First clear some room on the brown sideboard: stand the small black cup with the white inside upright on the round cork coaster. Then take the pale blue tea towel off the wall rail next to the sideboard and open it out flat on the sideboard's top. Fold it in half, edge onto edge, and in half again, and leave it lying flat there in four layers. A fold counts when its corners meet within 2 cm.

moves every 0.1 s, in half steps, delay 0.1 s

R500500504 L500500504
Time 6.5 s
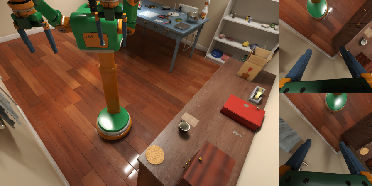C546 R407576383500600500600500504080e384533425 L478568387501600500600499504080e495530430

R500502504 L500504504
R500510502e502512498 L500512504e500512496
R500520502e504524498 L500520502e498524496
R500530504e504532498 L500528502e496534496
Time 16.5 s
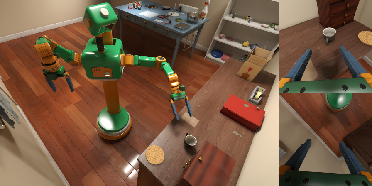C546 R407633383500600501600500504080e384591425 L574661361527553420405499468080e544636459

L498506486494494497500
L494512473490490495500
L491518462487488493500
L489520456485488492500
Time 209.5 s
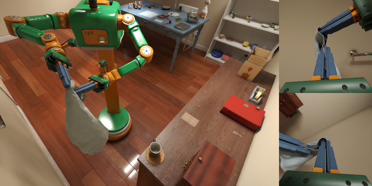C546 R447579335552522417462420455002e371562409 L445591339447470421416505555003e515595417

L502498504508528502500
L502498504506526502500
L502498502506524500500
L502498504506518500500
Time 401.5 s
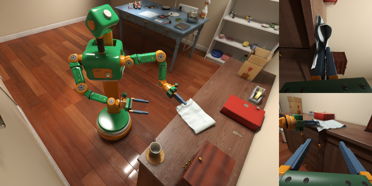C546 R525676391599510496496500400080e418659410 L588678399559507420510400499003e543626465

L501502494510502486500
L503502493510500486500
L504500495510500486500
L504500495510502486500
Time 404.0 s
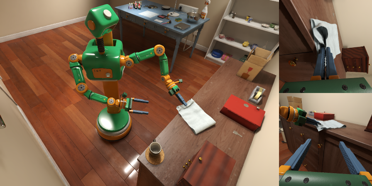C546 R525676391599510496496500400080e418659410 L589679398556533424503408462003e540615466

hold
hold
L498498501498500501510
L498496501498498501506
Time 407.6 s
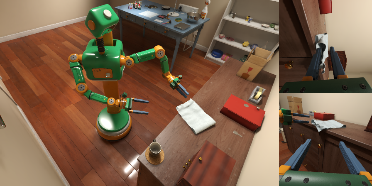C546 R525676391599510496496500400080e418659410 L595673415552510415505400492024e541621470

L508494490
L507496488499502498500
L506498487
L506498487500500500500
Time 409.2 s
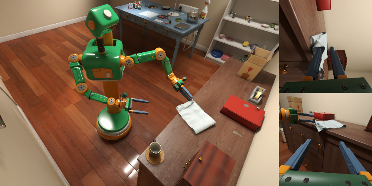C546 R525676391599510496496500400080e418659410 L598673408549510413505401491024e542624468

L487498520505502504500
L488500515508504504500
L491500508509504503500
L492500503511504505500
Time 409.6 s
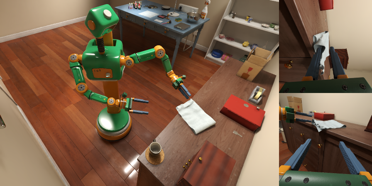C546 R525676391599510496496500400080e418659410 L596673412546516413508401486024e541620470

L491500501511504505500
L492500503511504505503
L493500500508504504500
L494500502507504503500
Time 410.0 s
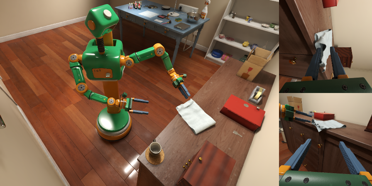C546 R525676391599510496496500400080e418659410 L595673412543525413511403478027e540617470

hold
hold
hold
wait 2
L496490498498500501497
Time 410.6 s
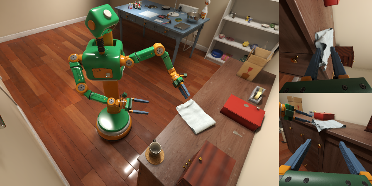C546 R525676391599510496496500400080e418659410 L595674412542527413512404475027e539615469

L495482496497498499494
L493474497497496499500
L491470494497496499500
L495474489496498498500
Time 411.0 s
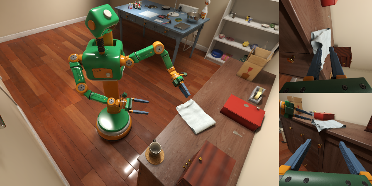C546 R525676391599510496496500400080e418659410 L594669411543526414512403477021e538613470

L499482484
L503492476497498499500
L507500471
L508504468500500500500
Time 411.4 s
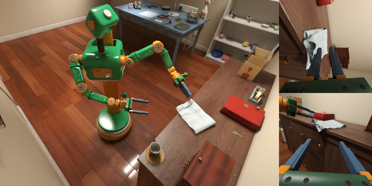C546 R525676391599510496496500400080e418659410 L594666406545524414512403479021e537611470

L509504470
L506506479
L503510491
L502514496
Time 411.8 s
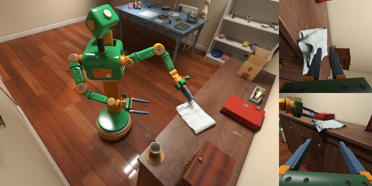C546 R525676391599510496496500400080e418659410 L597668400545524414512403479021e539614468

L500514500
L501510504
L502508503
L502508503
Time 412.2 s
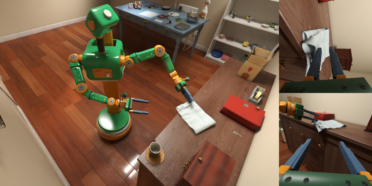C546 R525676391599510496496500400080e418659410 L597671400545524414512403479021e540617467

L503506505
L503504505
L503504505
L503504505
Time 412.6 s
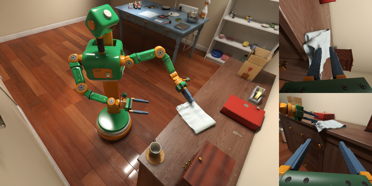C546 R525676391599510496496500400080e418659410 L599673401545524414512403479021e541619467

L503504505
L505504504
L504504502
L503504505
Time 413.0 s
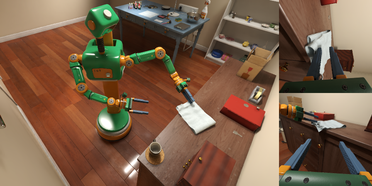C546 R525676391599510496496500400080e418659410 L600674401544525414512403478021e542620466

L503502505
L505502504
L505502504
L504502507
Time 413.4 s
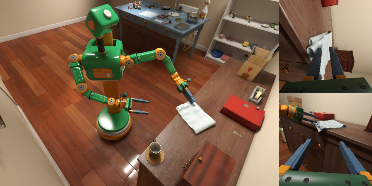C546 R525676391599510496496500400080e418659410 L602675402544524414512403479021e542622466

L504500507
L505500504
L505502504
L503502505
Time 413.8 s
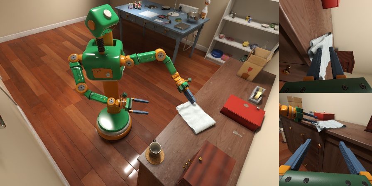C546 R525676391599510496496500400080e418659410 L603675403545524414512403479021e542623465

L503500505
hold
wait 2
L498498501
L500498500500502500500
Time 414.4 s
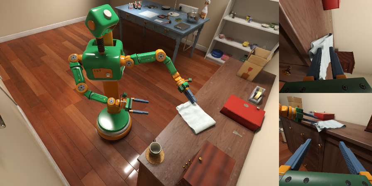C546 R525676391599510496496500400080e418659410 L604676403545525414512403478021e543624465

L501498502
L501498502499502498500
L503498501499504498500
L503500501
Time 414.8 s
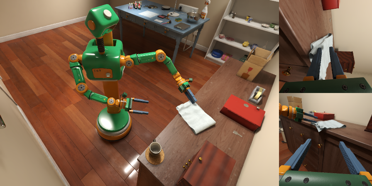C546 R525676391599510496496500400080e418659410 L605676403543524413511403478021e543625464

L503498501500502500500
L503498501500502500500
L502498503500502500500
L502498503499502498500
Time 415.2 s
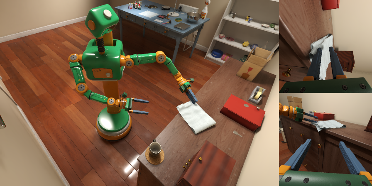C546 R525676391599510496496500400080e418659410 L606676403541524412511403478021e543627464

L503496501499504498500
L503496501
L501498502
L501498502500502500500
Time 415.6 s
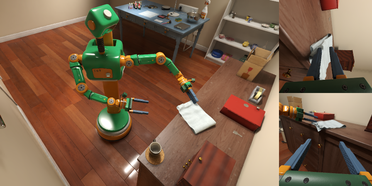C546 R525676391599510496496500400080e418659410 L607676403539524411510403478021e544629463

hold
hold
hold
L496500501
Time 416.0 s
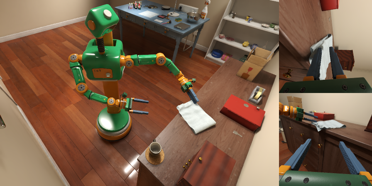C546 R525676391599510496496500400080e418659410 L608676403538524411510403478021e544630463

L496506501
L497508502
L497510502
L497510502
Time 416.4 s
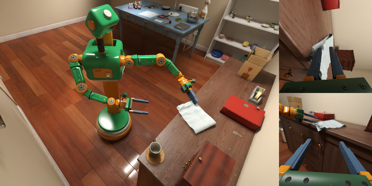C546 R525676391599510496496500400080e418659410 L608677403538524411510403478021e544631462

L497510502
L498514501
L498500501
L498498501
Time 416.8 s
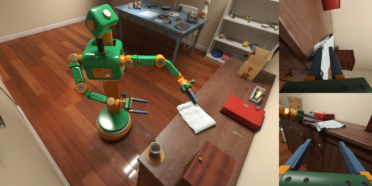C546 R525675391599510496496500400080e418659410 L608678403539523411509403479019e544634462

hold
hold
hold
hold
L497496502
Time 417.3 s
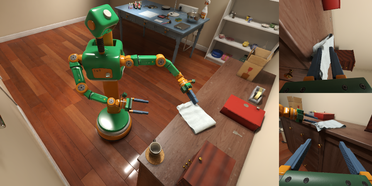C546 R525676391599510496496500400080e418659410 L608678403538524411510403478020e544633462

L496490501
L496482501
L494476502502500499500
L494474502
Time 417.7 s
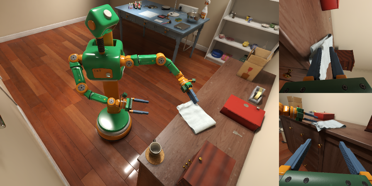C546 R525676391599510496496500400080e418659410 L608675403538524411510403478021e544630463

L491472501
L485472503501498502500
L477472505505494504505
L465470509511492505500
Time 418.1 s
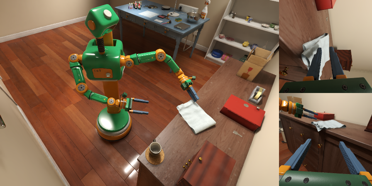C546 R525676391599510496496500400080e418659410 L606670403540526412511403476021e543623464

L452470510513490506508
L447472511514488507500
L446476509513488508511
L445482503513488508500
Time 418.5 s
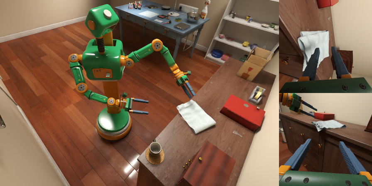C546 R525676391599510496496500400080e418659410 L596663405546537419518407468043e535607468

L444486499513488508506
L454490499512490507500
L467494498508494504500
L483498499502498503500
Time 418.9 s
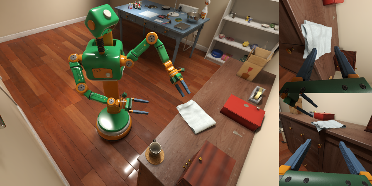C546 R525676391599510496496500400080e418659410 L586660405551546428526411462050e526596468

hold
L498500501500500500500
hold
hold
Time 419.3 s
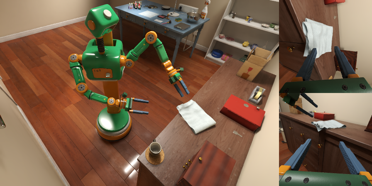C546 R525676391599510496496500400080e418659410 L585660405551547429527412461050e524594467

L498500501502504496500
L504500502506508494497e509510513
L509502503509514489500
L512502504513518484500
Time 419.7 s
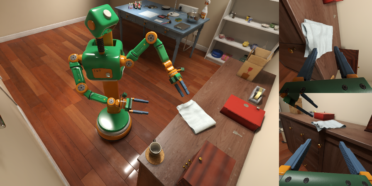C546 R525676391599510496496500400080e418659410 L586661405550548428522412457047e525595468

L514502503516520480500
L515502504517522479500
L515502504517522479500
L515502504517522479496
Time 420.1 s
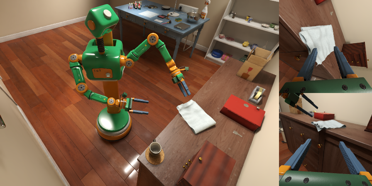C546 R525676391599510496496500400080e418659410 L589662405545550426501417445047e528598469

L515504504517522479500
L515502504517522479500
L515504504517522479500
L515504504516522480497
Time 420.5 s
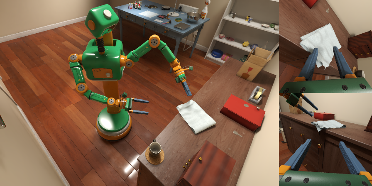C546 R525676391599510496496500400080e418659410 L593663406540553425478427436043e530599465

L515504504516522480500
L514504503517522479500
L514506503516522477500
L514510503513522477500
